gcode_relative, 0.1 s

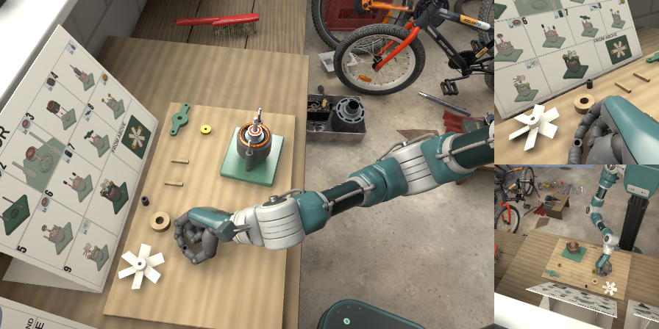R 564 68 21, 36 57 -74, 84 -55 -1, 2, tips 18 34 106, 18 58 108, 6 44 68, -10 40 61, -21 40 55. Camera 365 280 721, 19 -53 -83, -93 -37 3

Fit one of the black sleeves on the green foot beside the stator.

G91 G1 X0.0 Y0.0 Z3.8 A0.0 B0.0 C0.0 S0.5
